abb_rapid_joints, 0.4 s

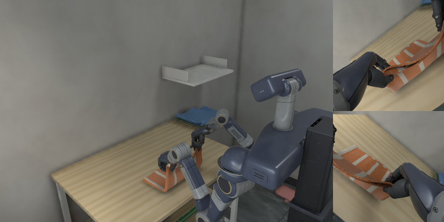R joints 25 44 -38 105 32 -97 21, 521 -113 939, -1 16 -99, 97 22 3, 0, tips 15 37 125, 22 51 126, 2 49 125, -13 47 121, -27 49 109. L joints -12 28 6 115 7 -97 1, 501 109 931, 13 -17 -98, -97 17 -16, 1, tips 16 -39 124, 22 -56 126, 4 -55 125, -13 -50 122, -27 -52 109. Torso joints 517. Base. Camera -323 919 1735, 66 -64 -39, -70 -71 -3
T_ROB_R: MoveAbsJ [25.1,44.4,-37.9,105.2,32.3,-96.6,20.9], vmax, fine, tool0;
T_ROB_R: g_MoveTo 0.0;
T_ROB_R: Set_thumb [14.5,37.2,124.8];
T_ROB_R: Set_index [21.8,51.5,126.0];
T_ROB_R: Set_middle [1.7,49.5,124.9];
T_ROB_R: Set_ring [-12.5,47.1,121.2];
T_ROB_R: Set_little [-27.2,48.7,109.4];
T_ROB_L: MoveAbsJ [-11.8,27.9,6.5,115.4,7.3,-97.4,1.4], vmax, fine, tool0;
T_ROB_L: g_MoveTo 1.4;
T_ROB_L: Set_thumb [15.8,-39.4,123.8];
T_ROB_L: Set_index [21.7,-56.2,125.7];
T_ROB_L: Set_middle [4.4,-55.3,125.3];
T_ROB_L: Set_ring [-12.8,-49.8,121.8];
T_ROB_L: Set_little [-27.5,-51.6,108.9];
Set_torso [516.7];
Set_base [0.0,0.0,0.0];

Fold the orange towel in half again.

T_ROB_R: MoveAbsJ [22.6,48.0,-36.9,96.4,34.9,-97.5,20.1], vmax, fine, tool0;
T_ROB_R: Set_thumb [20.8,79.9,100.4];
T_ROB_R: Set_index [18.1,26.6,113.7];
T_ROB_R: Set_middle [4.6,38.8,119.2];
T_ROB_R: Set_little [-27.1,48.7,109.4];
T_ROB_L: MoveAbsJ [-10.9,37.8,6.5,102.6,6.0,-104.9,3.0], vmax, fine, tool0;
T_ROB_L: g_MoveTo 0.0;
T_ROB_L: Set_thumb [17.3,-56.9,116.6];
T_ROB_L: Set_index [20.5,-45.3,121.6];
T_ROB_L: Set_middle [4.7,-49.2,122.6];
T_ROB_L: Set_ring [-12.8,-49.7,121.8];
T_ROB_L: Set_little [-27.4,-51.5,108.9];
Set_base [0.0,-0.2,0.0];
